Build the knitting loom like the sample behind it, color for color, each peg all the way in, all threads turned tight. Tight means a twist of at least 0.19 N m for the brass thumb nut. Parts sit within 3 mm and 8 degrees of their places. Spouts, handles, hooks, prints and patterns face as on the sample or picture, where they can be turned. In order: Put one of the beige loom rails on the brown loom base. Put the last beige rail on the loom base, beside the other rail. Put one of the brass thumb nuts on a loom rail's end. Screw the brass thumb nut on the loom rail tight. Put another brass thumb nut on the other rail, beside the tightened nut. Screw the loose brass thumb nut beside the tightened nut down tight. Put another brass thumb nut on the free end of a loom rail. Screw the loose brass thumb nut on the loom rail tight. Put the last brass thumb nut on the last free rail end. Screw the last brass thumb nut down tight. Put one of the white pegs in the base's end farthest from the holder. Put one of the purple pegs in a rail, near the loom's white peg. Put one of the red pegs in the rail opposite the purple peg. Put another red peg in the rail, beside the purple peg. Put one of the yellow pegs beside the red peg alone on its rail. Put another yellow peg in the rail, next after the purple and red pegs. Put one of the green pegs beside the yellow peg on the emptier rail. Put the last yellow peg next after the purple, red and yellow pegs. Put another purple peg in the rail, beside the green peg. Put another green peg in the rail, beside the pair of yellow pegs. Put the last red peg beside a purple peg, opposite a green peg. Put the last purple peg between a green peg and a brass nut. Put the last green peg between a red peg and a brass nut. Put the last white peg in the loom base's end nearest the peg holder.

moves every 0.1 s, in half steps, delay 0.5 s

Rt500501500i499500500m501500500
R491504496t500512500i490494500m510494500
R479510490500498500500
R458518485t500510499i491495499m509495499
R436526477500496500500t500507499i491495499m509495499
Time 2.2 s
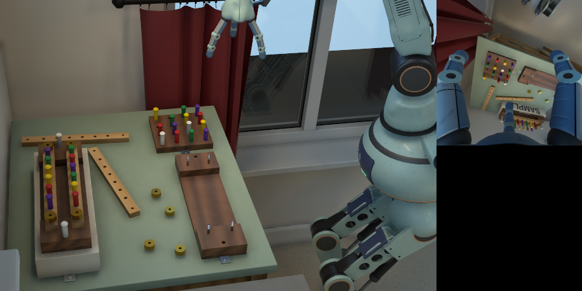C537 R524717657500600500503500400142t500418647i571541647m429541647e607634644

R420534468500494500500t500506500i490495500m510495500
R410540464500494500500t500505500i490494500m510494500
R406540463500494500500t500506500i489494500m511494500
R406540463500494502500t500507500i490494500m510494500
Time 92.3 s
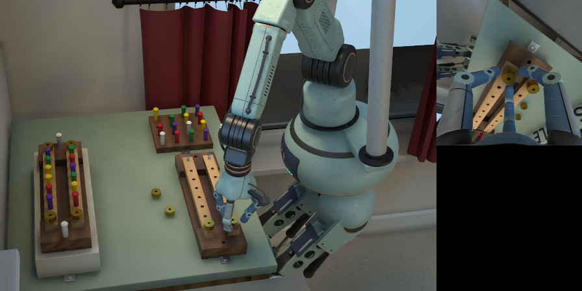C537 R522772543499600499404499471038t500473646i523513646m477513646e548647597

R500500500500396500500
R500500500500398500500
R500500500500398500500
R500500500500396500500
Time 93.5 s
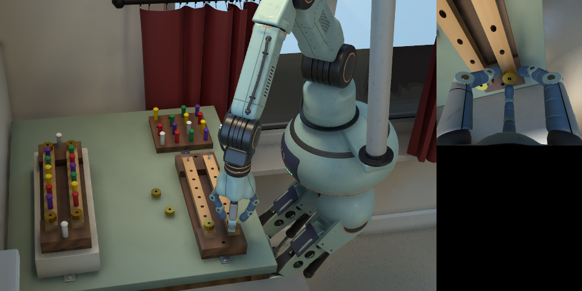C537 R522773543499600499587500450038t500473646i523513646m477513646e548647597

R500500500500406502500t500502500i498498500m502499500
R500500500500426502500t500504501i497498501m503498501
R500500500500452500500t500503501i498499501m501499501
R500500500500478500500t500504500i496498500m503498500
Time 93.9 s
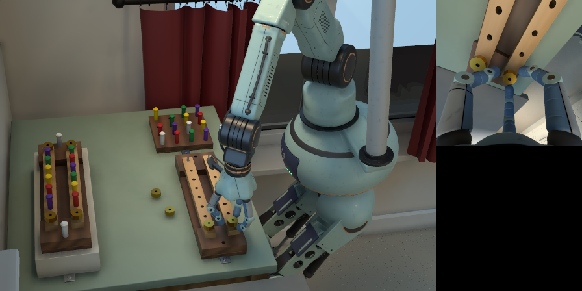C537 R522773543500600499597500525037t500474646i523513646m477513646e548647597

Rt500504499i495497498m505497498
Rt500511495i486492493m514492493
Rt500517491i478487487m522488487
R500500500500512500500t500518490i477486485m524487485
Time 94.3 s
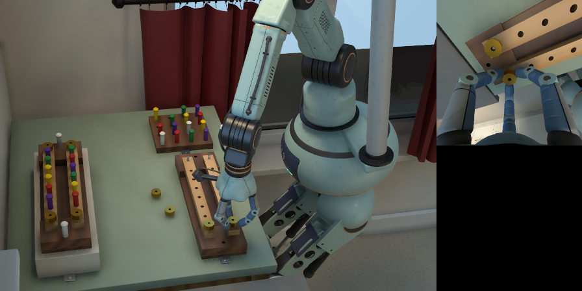C537 R522773543499600500564501577025t500480647i518510647m482510647e548647597

R500498500500532500500
R500498500500558500500
R498498500500584500500m522488486
R498498500500598500500
R500498500500604500500
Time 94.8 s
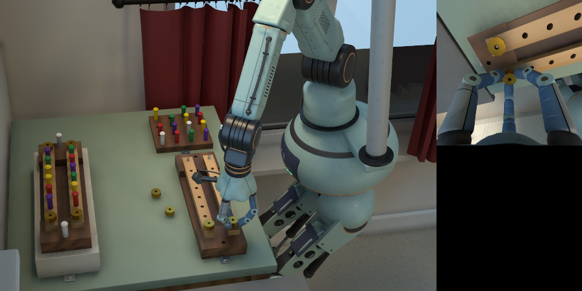C537 R522773543499600499560501580020t500483646i515509646m484509646e548647597

R500498500498604500500
R500498500498602500500i476488485
R500498500500602500500
R500498500500604498500
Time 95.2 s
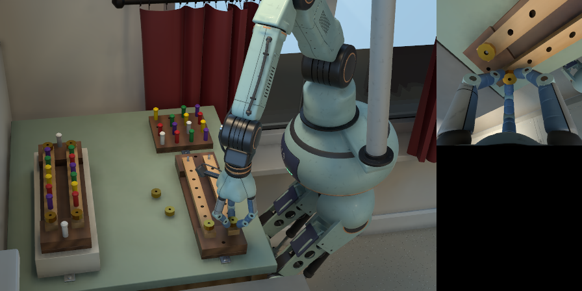C537 R522773543499600500587501550019t500484646i516508646m485508646e548647597

R500498500500606500500
R500498500500606500500
R502498500500604500500
R502498498498602500500
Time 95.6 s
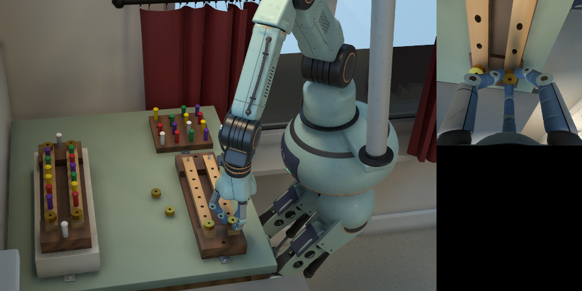C537 R522773543499600499597501476019t500483646i516508646m485508646e548647597

R500498498498604500500
R500498498500604500500
R500498498500604500500
R500498498500604500500
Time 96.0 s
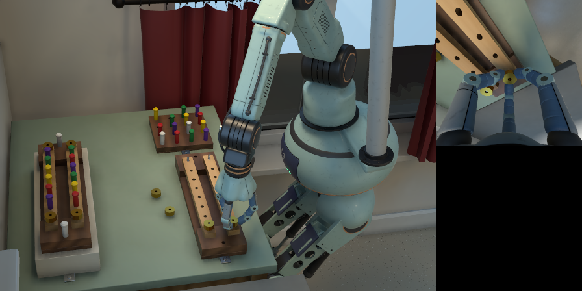C537 R522773543499600500560500420019t500483646i516508646m485508646e548647597

R500498498498604500500
R500498498498602500500
R500498498500602500500
R500498498500604500500
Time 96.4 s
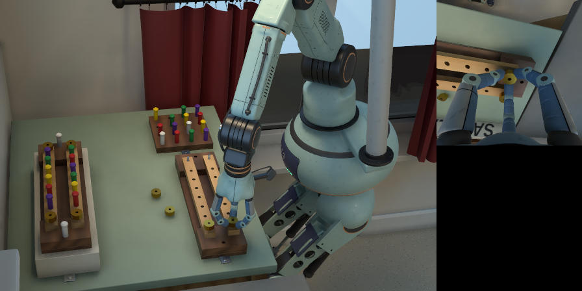C537 R522773543499600500487499401019t500483646i516508646m485508646e548647597

R500498498498604500500
R500498498498606500500
R498498498500604500500
R498498498500604500500
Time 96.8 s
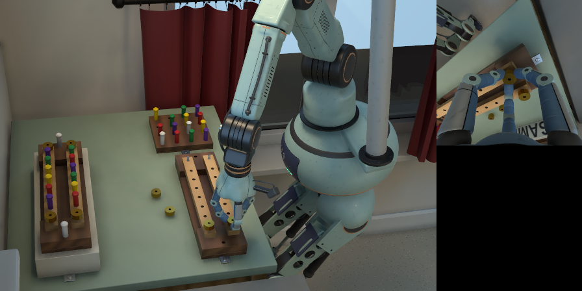C537 R522773543500600500421499438019t500483646i516508646m485508646e548647597

R498498498500604500500
R498498498500604500500
R498498498500604500500
R498498498500604500500
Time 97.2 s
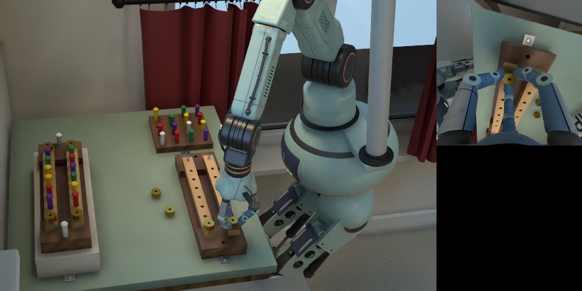C537 R523773543500600499402500520019t500483646i516508646m485508646e548647597

R498498498500594500500t500509496i487494493m512494494
R498498500500574502500t500499500i500499500m501500500
R498498500500546502500t500498500i502501500m498501500
R498498500500520500500t500496500i503502500m497501500
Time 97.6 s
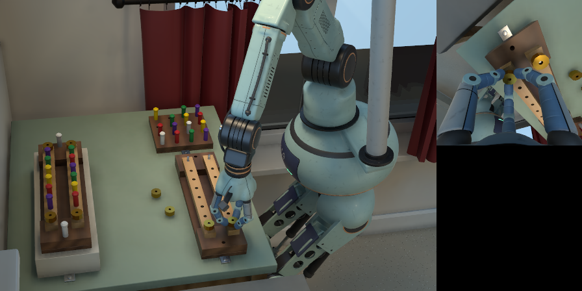C537 R523773543500600500444500583019t500483646i516509646m485508646e548647597

R498500500500494500500t500492500i506504500m494503500
R500500500500470500500t500492500i506504500m494504500
R502500500500442500500t500495500
R500498500500416500500m498502500
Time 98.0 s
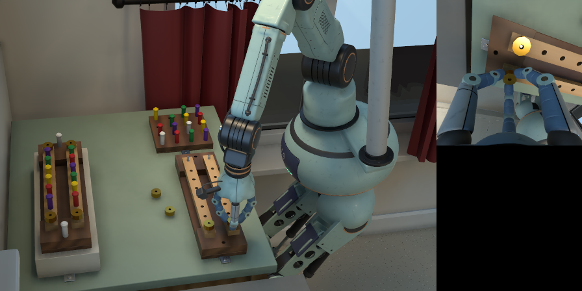C537 R523773543500600500509500600021t500483646i516509646m484509646e548647596

R500498500500400500500
R500500500500398500500
R500500500500396500500
R500500500500396500500
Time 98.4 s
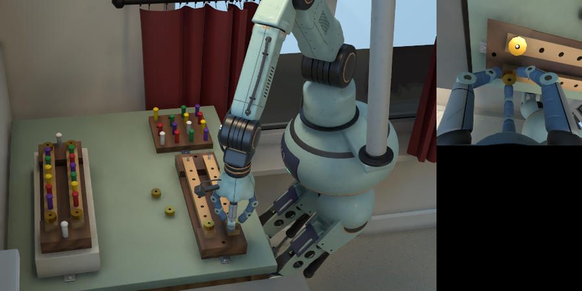C537 R522773543499600500512500599031t500476646i520512647m479511647e548647597

R500498500500396500500
R500500500500396500500
R500500500500396500500
R500500500500396500500
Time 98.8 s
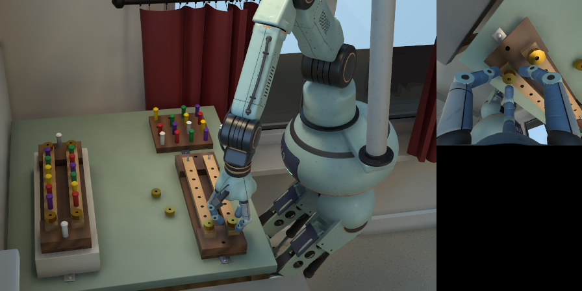C537 R522773543499600500443500582038t500473646i524514647m476513647e548647597

R500500500500398500500
R500500500502398500500
R500500500502396500500
R500500500500396500500
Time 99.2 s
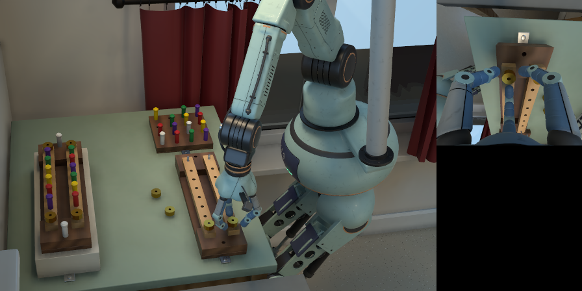C537 R522773543499600499402500518038t500473646i524514647m476513647e548647597

R500500500500396500500
R500500500500398500500
R500500500500396500500
R500500500500396500500
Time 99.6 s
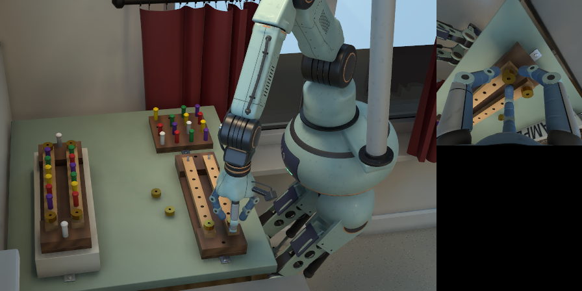C537 R522773543500600499412499453038t500473646i524514647m476513647e548647597

R500500500500398500500
R500500500500396502500
R500502500500396502500
R500502500500396500500
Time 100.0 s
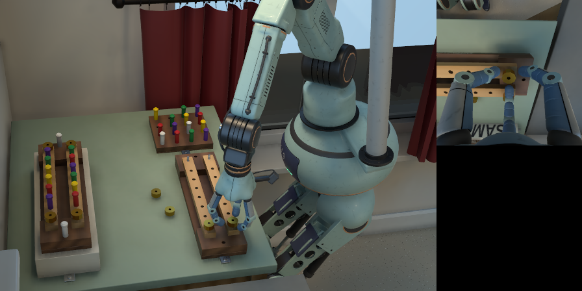C537 R522773543500600500480500402038t500473646i524514647m476513647e548647597

R500500500500396500500
R500500500500398500500
R500500500500398500500
R500502500500396500500
